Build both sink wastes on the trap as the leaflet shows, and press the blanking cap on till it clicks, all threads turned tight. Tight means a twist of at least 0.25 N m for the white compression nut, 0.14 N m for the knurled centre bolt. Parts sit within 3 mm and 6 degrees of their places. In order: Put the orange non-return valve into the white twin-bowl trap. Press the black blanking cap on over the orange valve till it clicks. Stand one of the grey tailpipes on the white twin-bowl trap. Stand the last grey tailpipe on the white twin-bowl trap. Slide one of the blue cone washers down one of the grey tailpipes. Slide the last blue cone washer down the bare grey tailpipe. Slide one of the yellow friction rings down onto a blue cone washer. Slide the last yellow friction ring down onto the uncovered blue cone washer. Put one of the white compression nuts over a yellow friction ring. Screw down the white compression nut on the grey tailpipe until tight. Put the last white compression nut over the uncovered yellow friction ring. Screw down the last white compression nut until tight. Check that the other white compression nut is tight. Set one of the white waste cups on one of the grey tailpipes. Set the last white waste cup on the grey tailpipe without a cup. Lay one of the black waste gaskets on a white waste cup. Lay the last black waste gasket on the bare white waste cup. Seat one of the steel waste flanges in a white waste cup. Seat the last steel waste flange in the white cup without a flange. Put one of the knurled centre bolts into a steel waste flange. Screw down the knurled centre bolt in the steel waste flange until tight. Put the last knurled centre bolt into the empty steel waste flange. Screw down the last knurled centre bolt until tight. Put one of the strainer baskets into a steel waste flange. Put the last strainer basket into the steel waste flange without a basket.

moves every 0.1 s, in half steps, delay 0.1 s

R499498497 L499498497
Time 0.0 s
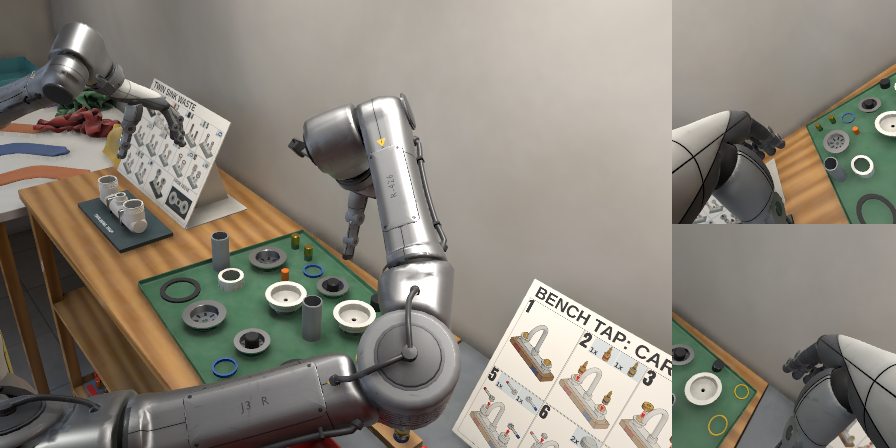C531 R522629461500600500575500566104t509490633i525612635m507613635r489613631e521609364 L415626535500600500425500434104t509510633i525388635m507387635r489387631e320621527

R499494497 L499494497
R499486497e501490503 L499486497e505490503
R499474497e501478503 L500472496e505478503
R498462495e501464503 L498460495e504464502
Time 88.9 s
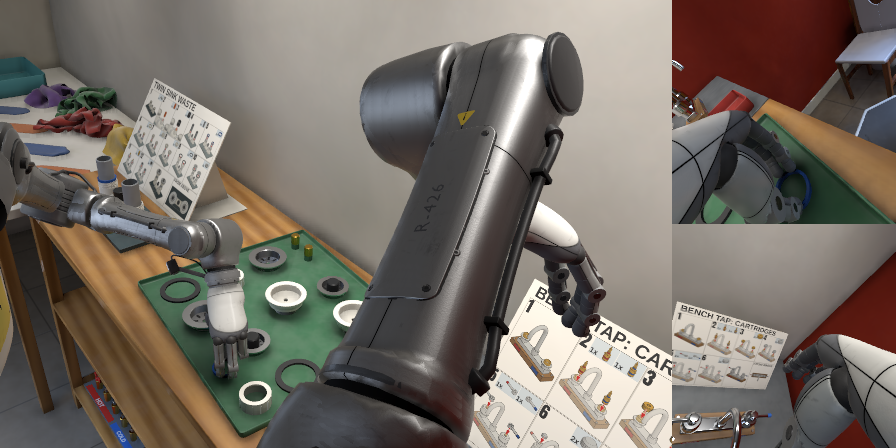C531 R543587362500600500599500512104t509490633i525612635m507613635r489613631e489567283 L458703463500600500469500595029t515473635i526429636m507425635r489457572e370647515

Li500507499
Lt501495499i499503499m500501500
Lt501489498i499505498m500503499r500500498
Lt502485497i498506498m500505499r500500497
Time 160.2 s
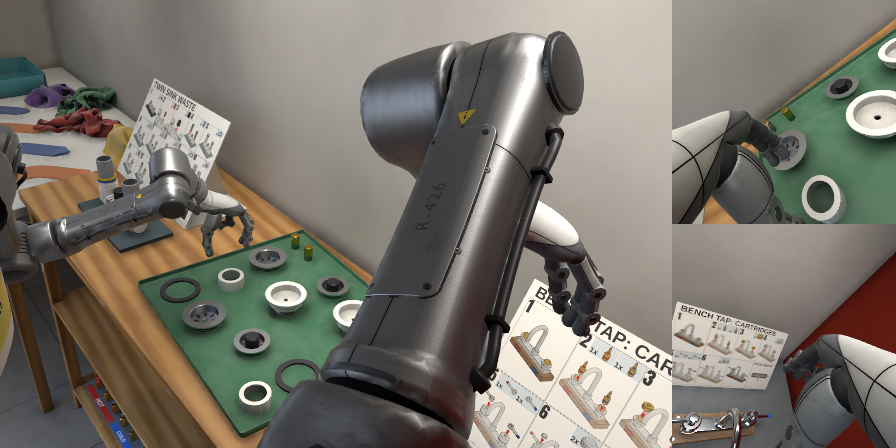C531 R543587363500600500599500512104t509490633i525612635m507613635r489613631e489566283 L451685533500600500420500440067t512490634i526408635m507408635r489457572e352664491

L499516493
hold
L498498499
hold
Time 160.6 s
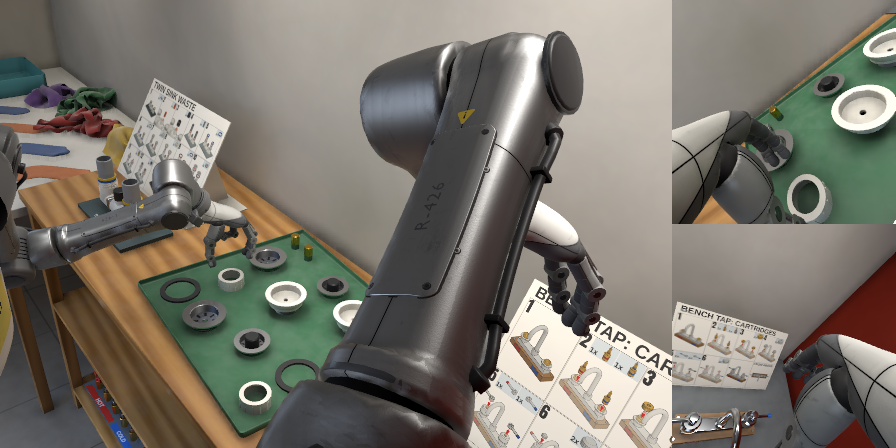C531 R543587363500600500599500512104t509490633i525612635m507613635r489613631e489566283 L452689531500600500418500442067t512490634i526408635m507408635r489457572e352665489

hold
L503498495 B500501501
L508498489 B499502503
L515498485500502500500 B499503506
L521498482500504500500 B498504508
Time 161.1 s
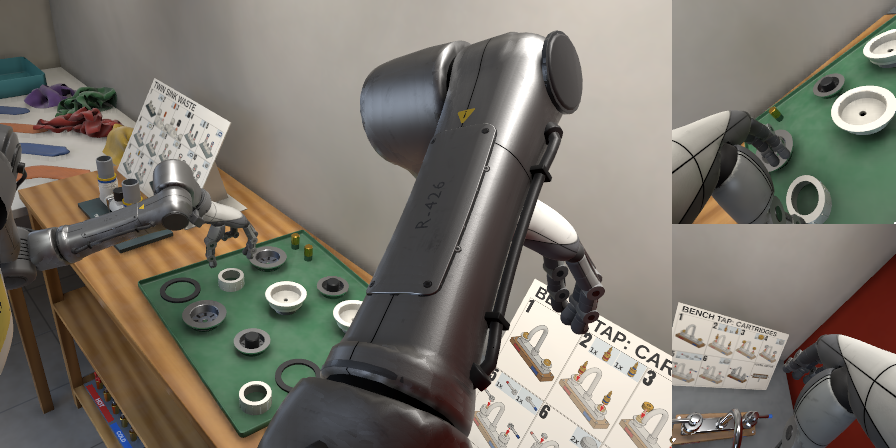C531 R543587364500600500599500513104t509490633i525612635m507613635r489613631e489566284 L452689531500600500419500442067t512490634i526408635m507408635r489457572e353666489

L527498476500506500500 B498506511
L532498470498506499500 B497507513
L540498465498506499500 B497508515
L544498460500506500500 B496509517
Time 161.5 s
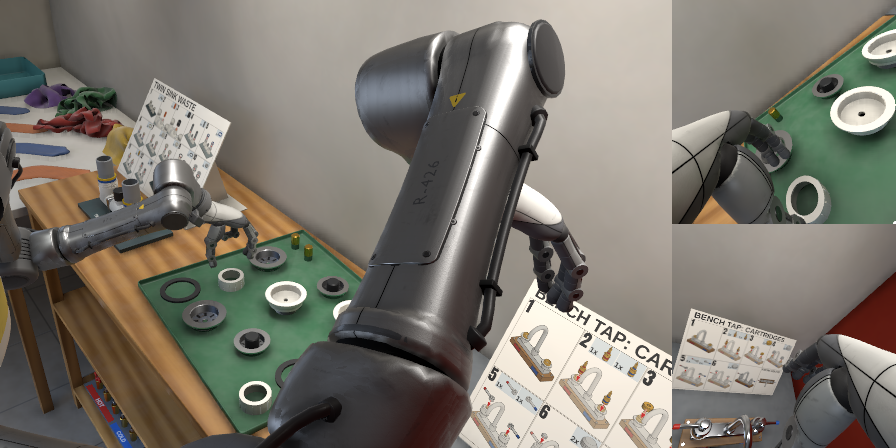C531 R542587372500600500599500516104t509490633i525612635m507613635r489613631e490566289 L453689531500600499418500442067t512490634i526408635m507408635r489457572e353667491

L547498455500508500500 B496510519
L551498453500508500500 B495511520
L556498451501508498500 B495512521
L558498448501510498500 B495513523
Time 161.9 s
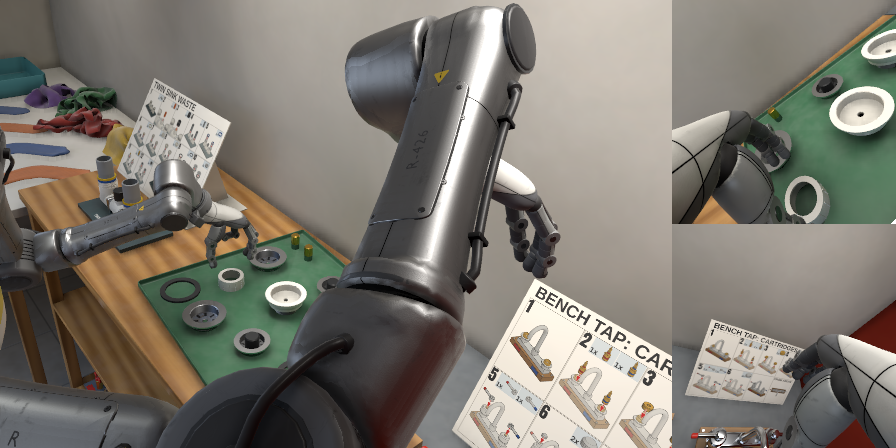C531 R539587385500600500598500522104t509490633i525612635m507613635r489613631e493566299 L453689530500600500418500442067t512490634i526408635m507408635r489457572e353670494

L559498446498510499500 B495513524
L562498445498510499500 B495513524
L563498443500510500500 B495513524
L563498443500510500500 B494513524
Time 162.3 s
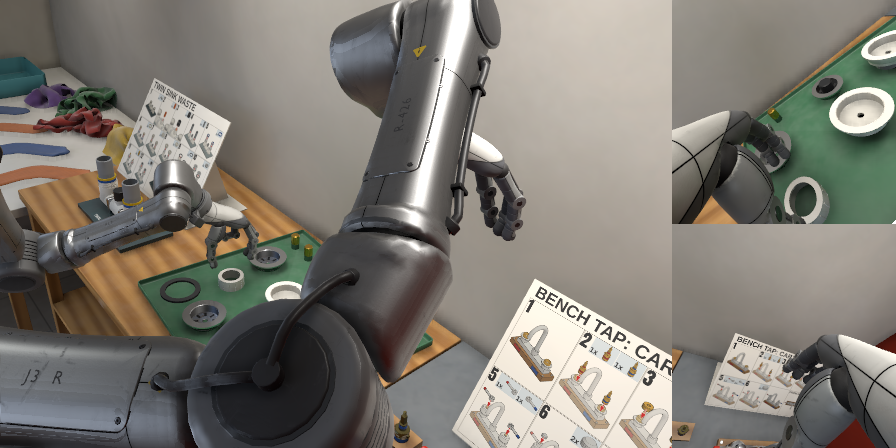C531 R536587402500600500596500528104t509490633i525612635m507613635r489613631e495566313 L453689530500600500418500442067t512490634i526408635m507408635r489457572e353672497

L563498443500510500500 B494513524
L560496444500510500500 B495513524
L558496448499510497500 B495513524
L559498450499510497500 B495512522
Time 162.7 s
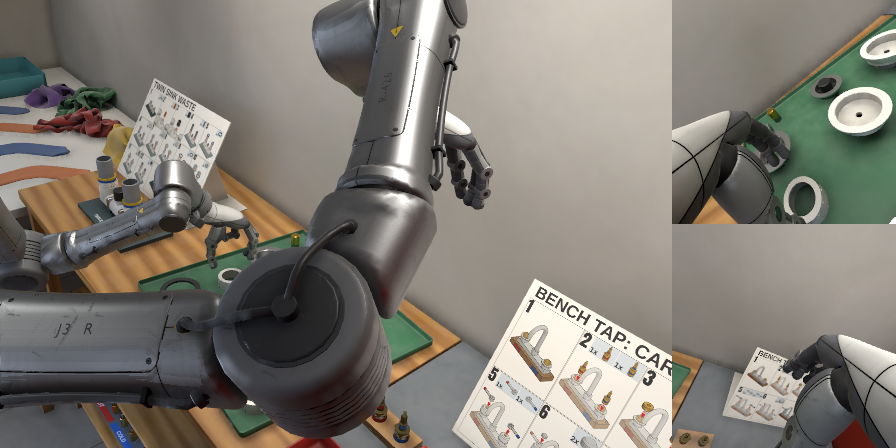C531 R530586418500600500594500535104t509490633i525612635m507613635r489613631e496566327 L453689530500600500418500442067t512490634i526408635m507408635r489457572e354674500

L554498452500508500500 B495511521
L548496453500508500500 B496510520
L544498458500508500500e540500497 B496510518
L541498463e537498500 B497509516
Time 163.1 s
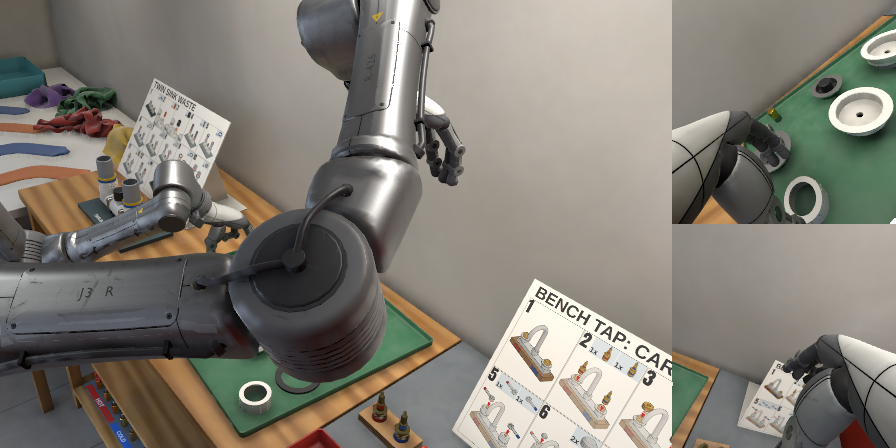C531 R525587432500600500591500541104t509490633i525612635m507613635r489613631e496566339 L453689530500600500418500442067t512490634i526408635m507408635r489457572e354676501

L535498469500504500500e534500496 B497508514
L531498473499506497500 B497506512
L525498475 B498505509
L517496482500502500500 B499504507
